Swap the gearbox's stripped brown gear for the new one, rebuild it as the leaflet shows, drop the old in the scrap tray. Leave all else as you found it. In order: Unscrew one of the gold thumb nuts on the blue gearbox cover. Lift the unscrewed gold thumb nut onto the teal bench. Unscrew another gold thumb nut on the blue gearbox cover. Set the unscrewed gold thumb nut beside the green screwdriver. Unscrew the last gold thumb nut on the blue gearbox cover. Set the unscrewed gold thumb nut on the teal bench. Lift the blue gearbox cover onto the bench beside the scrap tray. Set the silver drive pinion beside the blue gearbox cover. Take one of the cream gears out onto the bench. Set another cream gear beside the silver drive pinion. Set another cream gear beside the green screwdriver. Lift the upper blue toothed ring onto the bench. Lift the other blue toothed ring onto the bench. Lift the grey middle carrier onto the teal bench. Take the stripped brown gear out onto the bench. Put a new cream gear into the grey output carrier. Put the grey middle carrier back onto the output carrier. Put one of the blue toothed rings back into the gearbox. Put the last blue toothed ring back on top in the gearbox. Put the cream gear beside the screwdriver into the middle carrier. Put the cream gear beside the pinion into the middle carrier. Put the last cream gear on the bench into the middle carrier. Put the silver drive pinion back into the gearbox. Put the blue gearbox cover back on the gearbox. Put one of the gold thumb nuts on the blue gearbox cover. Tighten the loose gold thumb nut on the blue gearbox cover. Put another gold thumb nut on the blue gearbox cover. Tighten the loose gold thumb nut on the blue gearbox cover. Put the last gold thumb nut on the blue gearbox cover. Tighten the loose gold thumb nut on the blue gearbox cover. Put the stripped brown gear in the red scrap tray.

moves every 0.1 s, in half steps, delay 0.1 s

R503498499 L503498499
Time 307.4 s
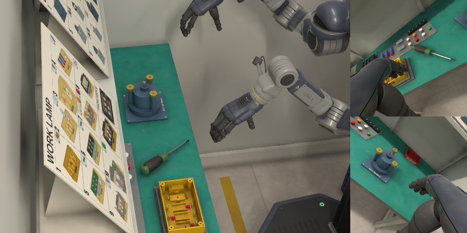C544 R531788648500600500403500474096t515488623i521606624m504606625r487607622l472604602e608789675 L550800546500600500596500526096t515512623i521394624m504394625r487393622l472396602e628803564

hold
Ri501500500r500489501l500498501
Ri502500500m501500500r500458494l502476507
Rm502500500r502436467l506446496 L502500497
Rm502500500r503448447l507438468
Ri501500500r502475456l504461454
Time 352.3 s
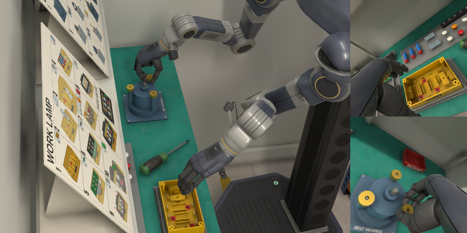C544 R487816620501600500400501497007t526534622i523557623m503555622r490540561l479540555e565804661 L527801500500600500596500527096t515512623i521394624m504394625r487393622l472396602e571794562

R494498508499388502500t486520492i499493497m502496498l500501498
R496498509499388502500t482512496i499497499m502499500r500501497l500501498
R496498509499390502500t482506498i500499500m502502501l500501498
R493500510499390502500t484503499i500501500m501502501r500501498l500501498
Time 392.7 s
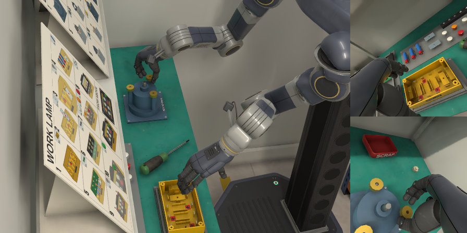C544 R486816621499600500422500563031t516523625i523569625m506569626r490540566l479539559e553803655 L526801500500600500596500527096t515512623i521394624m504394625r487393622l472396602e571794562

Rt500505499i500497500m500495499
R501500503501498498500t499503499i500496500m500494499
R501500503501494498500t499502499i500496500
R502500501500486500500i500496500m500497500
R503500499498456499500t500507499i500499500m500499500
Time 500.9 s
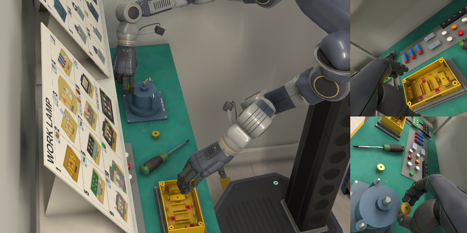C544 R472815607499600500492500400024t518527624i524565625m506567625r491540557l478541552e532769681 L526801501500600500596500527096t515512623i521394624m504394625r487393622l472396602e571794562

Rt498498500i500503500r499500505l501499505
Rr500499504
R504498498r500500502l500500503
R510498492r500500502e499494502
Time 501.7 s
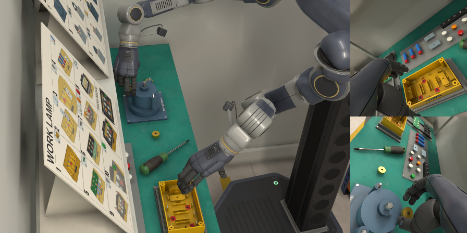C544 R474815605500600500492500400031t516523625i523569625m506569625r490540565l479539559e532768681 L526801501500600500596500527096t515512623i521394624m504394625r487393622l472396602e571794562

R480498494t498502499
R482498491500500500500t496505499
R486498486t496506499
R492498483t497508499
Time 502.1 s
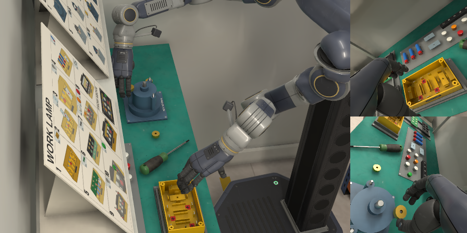C544 R469815604500600500491500400035t515520625i523569625m506569625r490540566l479539559e529768679 L526801501500600500596500527096t515512623i521394624m504394625r487393622l472396602e571794562

R499496480
R506496480t501508499
R512498482
R519498486t504504499
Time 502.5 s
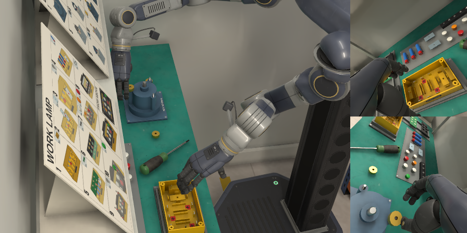C544 R469815601500600500492500400029t511525624i523569625m506569625r490540566l479539559e527768676 L526801501500600500596500527096t515512623i521394624m504394625r487393622l472396602e571794562

R521498490t505503500
R525500495t507501500
R527500499t509498501e508500510
R524500507t509495502
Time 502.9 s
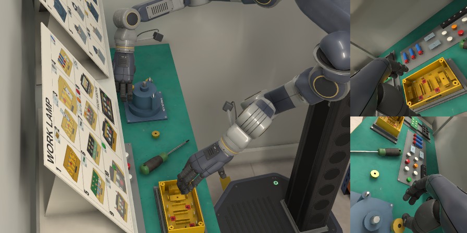C544 R471815599499600500492500400023t510532622i523569625m506569625r490540566l479539559e527768677 L526801500500600500596500527096t515512623i521394624m504394625r487393622l472396602e571794562

R519502515t508492502
R512502518t505490502
R506502521t502489502
R498502521t498490502
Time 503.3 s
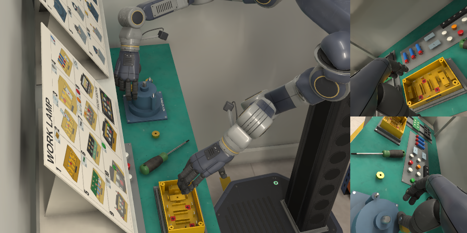C544 R475815600500600500492500400024t521530623i523569625m506569625r490540566l479539559e530768679 L527801500500600500596500527096t515512623i521394624m504394625r487393622l472396602e571794562

R494500516t496493501
R489498512t495496500
R486498507t495499500
R484498502t495501500
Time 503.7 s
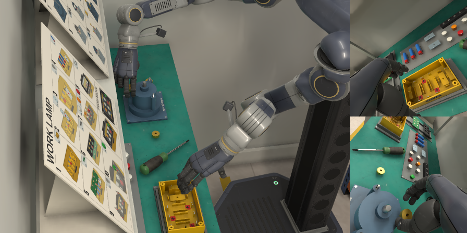C544 R473815605500600500492500400035t518519625i523569625m506569625r490540566l479539559e531769680 L526801501500600500596500527096t515512623i521394624m504394625r487393622l472396602e571794562

R485498497t496503500
R486498493t497504499
R487498487t498505499
R494498484t500505499
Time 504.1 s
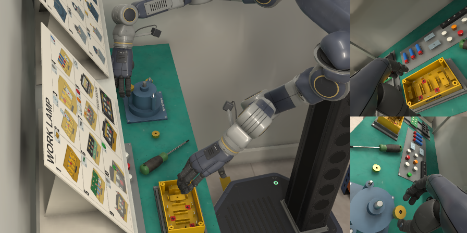C544 R469815604500600500492500400034t513521625i523569625m506569625r490540566l479539559e529768678 L526801501500600500596500527096t515512623i521394624m504394625r487393622l472396602e571794562

R499498483t501505499
R505498482t502506499
R512498482t503505500e496494499
R519498486t504504500
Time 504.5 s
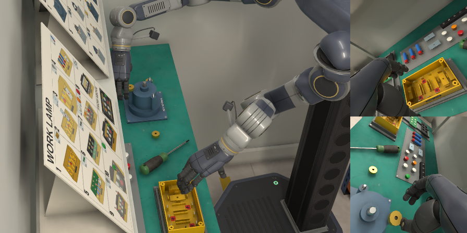C544 R469815601500600500492500400031t511523624i523569625m506569625r490540566l479539559e527768676 L526801501500600500596500527096t515512623i521394624m504394625r487393622l472396602e571794562

R523498491t507504500
R526500493t509503500
R528500497t512501501
R527500506t512497502
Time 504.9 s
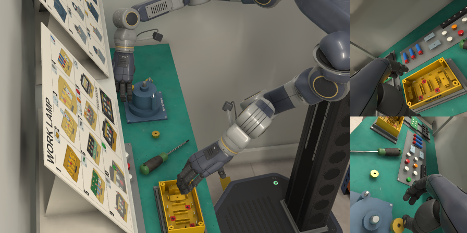C544 R472815598500600500492500400023t510531622i523569625m506569625r490540566l479539559e527767677 L526801500500600500596500527096t515512623i521394624m504394625r487393622l472396602e571795562

R521502516t509493502
R511502519t505492502
R504502519t501492501
R499500516t498494501
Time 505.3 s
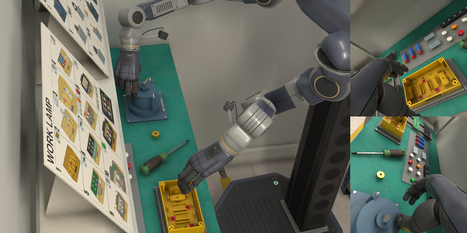C544 R475815601500600500492500400027t522527624i523569625m506569625r490540566l479539559e530768680 L527801501500600500596500527096t515512623i521394624m504394625r487393622l472396602e571795562

R494498513t496495500
R491498511t495497500
R486498507t495499500
R483498503t493500500
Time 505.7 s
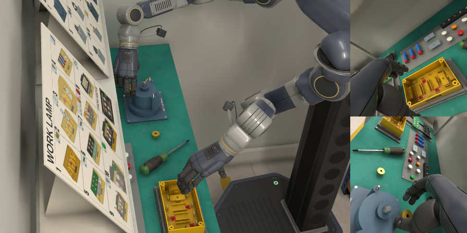C544 R474815604500600500492500400034t520520625i523569625m506569625r490540566l479539559e531769681 L526801501500600500596500527096t515512623i521394624m504394625r487393622l472396602e571795562

R482498498t494502499
R484498492t495504499
R487498487t497505499
R494498484t499505499
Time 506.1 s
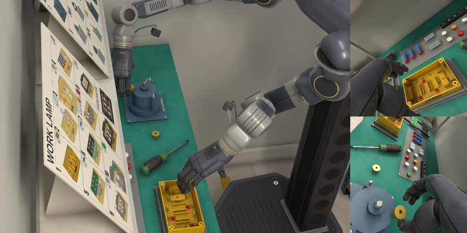C544 R469815604500600500492500400034t513520625i523569625m506569625r490540566l479539559e528768678 L526801501500600500596500527096t515512623i521394624m504394625r487393622l472396602e571794562

R501498481t500506499
R507498483t502504500
R511498483t503504500e495496497
R517498485t505504500e499496502
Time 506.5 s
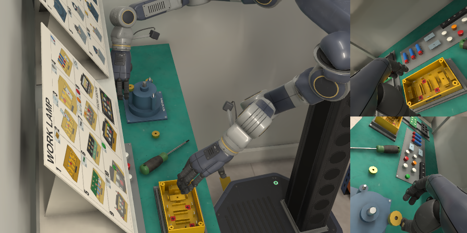C544 R469815601500600500492500400031t510523624i523569625m506569625r490540566l479539559e527768676 L526801501500600500596500527096t515512623i521394624m504394625r487393622l472396602e571795562

R522498488t506504500
R526498493t508503500
R529500500t510501501
R526500508t511497501
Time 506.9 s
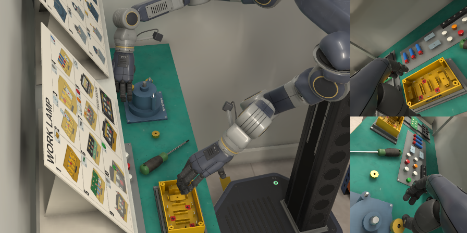C544 R472814598500600500492500400023t510531623i523569625m506569625r490540566l479539559e527767677 L526801500500600500596500527096t515512623i521394624m504394625r487393622l472396602e571795562

R519502515t509493502
R512502518t505491502
R506502521t501490502
R499500519t498493501
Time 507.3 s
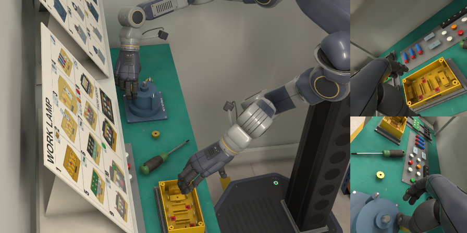C544 R475815601500600500492500400027t522527624i523569625m506569625r490540566l479539559e530768680 L526801501500600500596500527096t515512623i521394624m504394625r487393622l472396602e571795562

R493500514t496494500
R489498509t496497500
R487498506t495499500
R483498503t494501500
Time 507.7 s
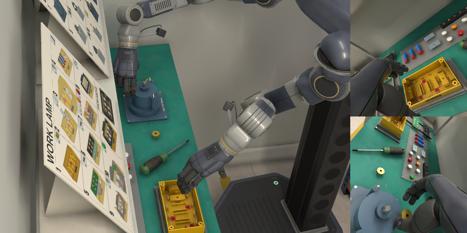C544 R474815604500600500492500400034t520520625i523569625m506569625r490540566l479539559e531769680 L526801501500600500596500527096t515512623i521394624m504394625r487393622l472396602e571795562

R485498497t495503499
R497498505t496505499
R513498516t498505499
R516498516t500504500e513496516
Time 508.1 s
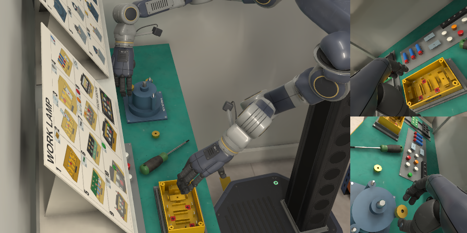C544 R471815606500600500492500400032t514522624i523569625m506569625r490540566l479539559e529768679 L526801501500600500596500527096t515512623i521394624m504394625r487393622l472396602e571795562

Rt501502500e503494507
hold
Rt501500500
Rt501500500
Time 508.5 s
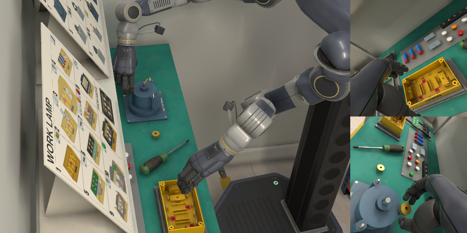C544 R472815607500600500492500400030t514524624i523569625m506569625r490540566l479539559e531768681 L526801501500600500596500527096t515512623i521394624m504394625r487393622l472396602e571795562

R512500493
R519500486
R509498487
R489498491
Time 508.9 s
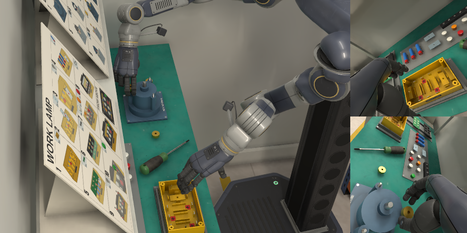C544 R474815606500600500492500400030t515524624i523569625m506569625r490540566l479539559e532768682 L526801501500600500596500527096t515512623i521394624m504394625r487393622l472396602e571795562

R481498492
R480498494
R482498491t497505499
R486498486t497506499
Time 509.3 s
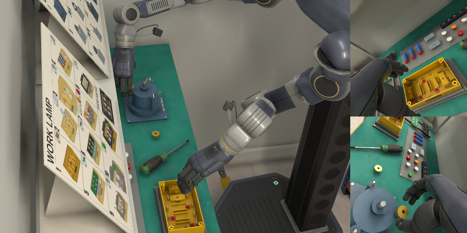C544 R470815605500600500491500400034t517520625i523569625m506569625r490540566l479539559e529768679 L526801501500600500596500527096t515512623i521394624m504394625r487393622l472396602e571795562

R492498483t497507499
R499496480t499508499
R506496480t500508499
R512496479t502508499
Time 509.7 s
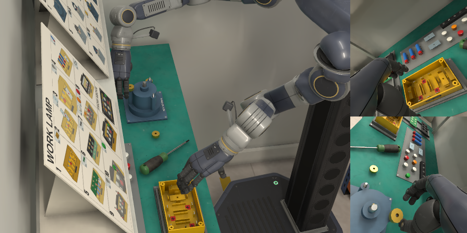C544 R468815602500600500492500400032t512522624i523569625m506569625r490540566l479539559e527767677 L526801501500600500596500527096t515512623i521394624m504394625r487393622l472396602e571795562

R518498483t504508499
R522498488t506507499
R525498495t508504500
R526500501t509499501e508498510
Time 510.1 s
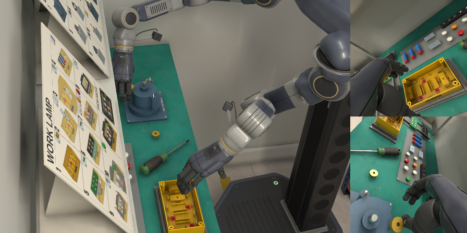C544 R471815599500600500492500400023t510532623i523569625m506569625r490540566l479539559e527768677 L526801500500600500596500527096t515512623i521394624m504394625r487393622l472396602e571795562

R524500507t509495502
R518502512t507492502
R512502518t504490502
R507502519t501489502
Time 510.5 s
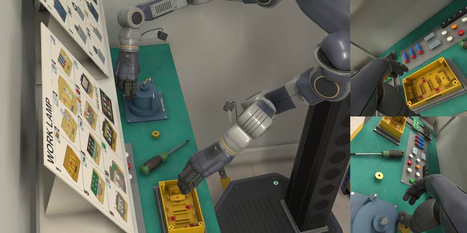C544 R475815600500600500492500400023t520531623i523569625m506569625r490540566l479539559e529768679 L527801500500600500596500527096t515512623i521394624m504394625r487393622l472396602e571794562

R499500519t498492501
R492500516t496493501
R488498511t495496500
R487498506t495498500
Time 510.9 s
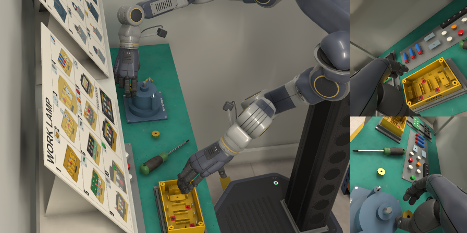C544 R474815604500600500492500400033t520521625i523569625m506569625r490540566l479539559e531768681 L526801501500600500596500527096t515512623i521394624m504394625r487393622l472396602e571794562

R484498502t494501499
R485498497t496503499
R486498493t496505499
R489498488
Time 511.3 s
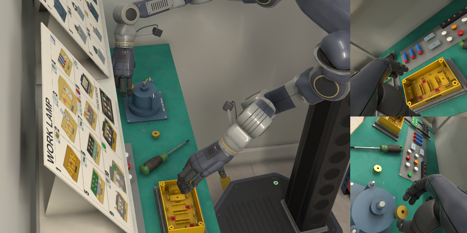C544 R471815605500600500491500400035t515519625i523569625m506569625r490540566l479539559e529768679 L526801501500600500596500527096t515512623i521394624m504394625r487393622l472396602e571794562

R494498484t499505500
R499498480t501506500
R505498482t502505500
R511498483t503505500
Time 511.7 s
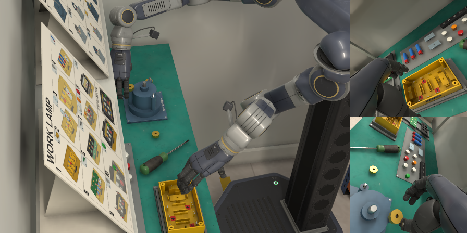C544 R468815601500600500492500400032t511522624i523569625m506569625r490540566l479539559e527767677 L526801501500600500596500527096t515512623i521394624m504394625r487393622l472396602e571794562

R517498485t505505500
R522498488e503496507
R526498493t509504500
R529500500t511501500
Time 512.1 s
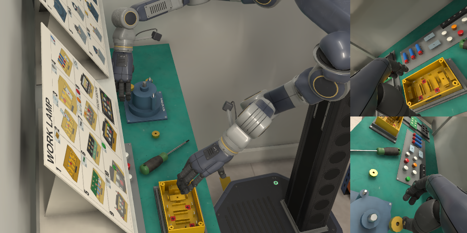C544 R470815599499600500492500400026t508528624i523569625m506569625r490540566l479539559e527767677 L526801501500600500596500527096t515512623i521394624m504394625r487393622l472396602e571795562

R527500506t511497501
R520502513t509493501
R511502519t505491501
R506500521t501492501
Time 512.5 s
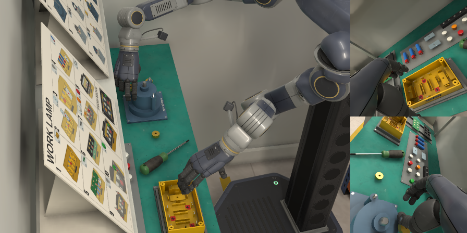C544 R475815600500600500492500400025t521529624i523569625m506569625r490540566l479539559e529768679 L527801501500600500596500527096t515512623i521394624m504394625r487393622l472396602e571795562

R499500516t497493501
R494500513t495497501
R491498511t494500500
R486498507t493501500
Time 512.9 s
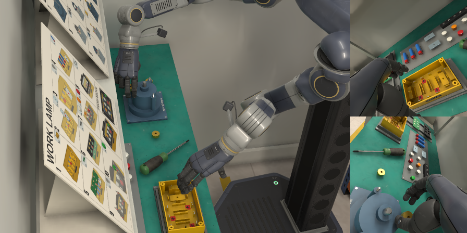C544 R474815604500600500492500400032t521522625i523569625m506569625r490540566l479539559e531768681 L526801501500600500596500527096t515512623i521394624m504394625r487393622l472396602e571794562

R482498502t493503499
R481498497
R482498491t494505499
R487498487t496506499
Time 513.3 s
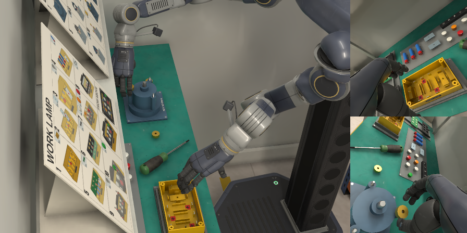C544 R470815605500600500491500400034t515520625i523569625m506569625r490540566l479539559e529768679 L526801501500600500596500527096t515512623i521394624m504394625r487393622l472396602e571794562

R493496481t498506499
R499496480t501505499
R507498483t502504500
R513498484t503502500
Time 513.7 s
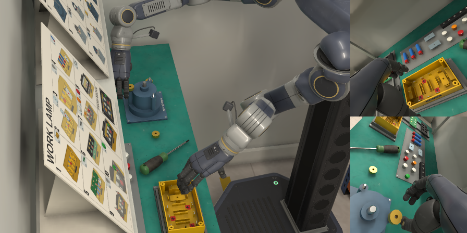C544 R468815601500600500492500400028t511526624i523569625m506569625r490540566l479539559e527767677 L526801501500600500596500527096t515512623i521394624m504394625r487393622l472396602e571794562

R516498487t504501501e499496502
R521500490t506501500
R525500495t508501501
R527500499t510498501
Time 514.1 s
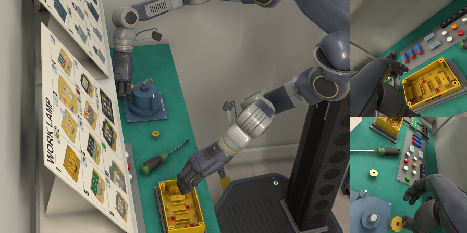C544 R471814599499600500492500400025t508529623i523569625m506569625r490540566l479539559e527767677 L526801501500600500596500527096t515512623i521394624m504394625r487393622l472396602e571795562

R526500508t511495502
R522502514t509491502
R512504518t505490502
R504502519t502490501
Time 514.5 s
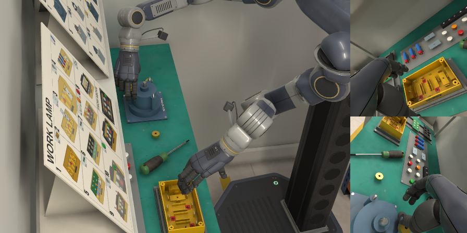C544 R475814600500600500492500400026t520528624i523569625m506569625r490540566l479539559e529768679 L527801500500600500596500527096t515512623i521394624m504394625r487393622l472396602e571795562

R498500518t498494500
R493498514t496496500
R491498511t495499500
R486498507t495500500
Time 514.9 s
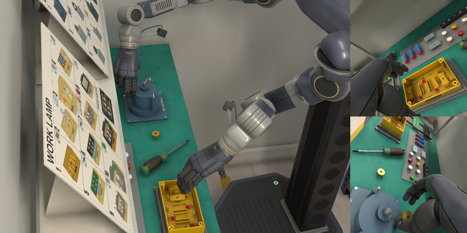C544 R474815604500600500492500400034t520520625i523569625m506569625r490540566l479539559e531768681 L526801501500600500596500527096t515512623i521394624m504394625r487393622l472396602e571795562

R483498503t495502500
R485498497t495503499
R498498503t496505499
R513498513t497506499e510496514
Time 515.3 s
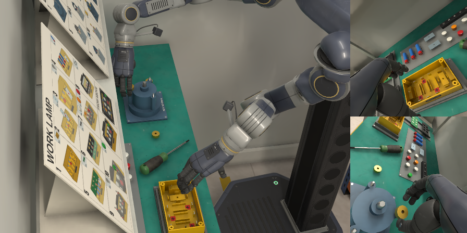C544 R471815605500600500491500400035t516519625i523569625m506569625r490540566l479539559e529768679 L526801501500600500596500527096t515512623i521394624m504394625r487393622l472396602e571794562

R516498516t499505499
Rt501502500
Rt502500500
hold
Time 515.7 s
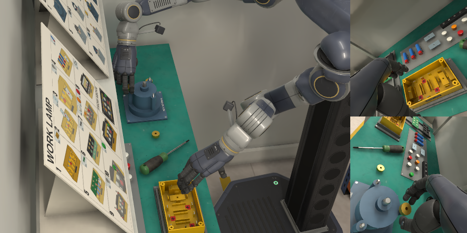C544 R473814607500600500492500400029t513525624i523569625m506569625r490540566l479539559e531767682 L526801501500600500596500527096t515512623i521394624m504394625r487393622l472396602e571795562

hold
R510498492
R518498488
R509500487
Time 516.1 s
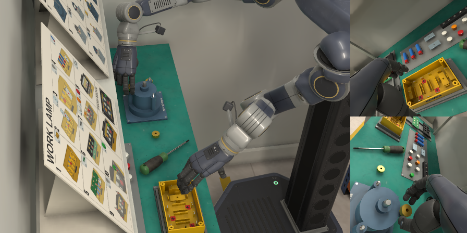C544 R474815606500600500492500400030t515524624i523569625m506569625r490540566l479539559e531768682 L526801501500600500596500527096t515512623i521394624m504394625r487393622l472396602e571795562

R491500489
R481498492
R480498494t499503500
R482498491t498505500
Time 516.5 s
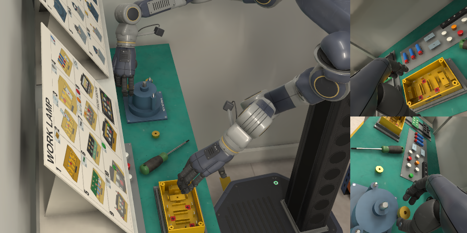C544 R472815605500600500491500400034t517520625i523569625m506569625r490540566l479539559e530768680 L526801501500600500596500527096t515512623i521394624m504394625r487393622l472396602e571795562

R486498486t498506500
R492498483t498508499
R499496480t499509499
R506496480t501509499
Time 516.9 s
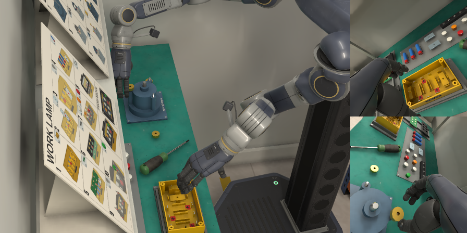C544 R469815603500600500492500400033t513521625i523569625m506569625r490540566l479539559e527767677 L526801501500600500596500527096t515512623i521394624m504394625r487393622l472396602e571795562

R511496481t503508499
R518498483t505507499
R523498487
R526498493t508503499
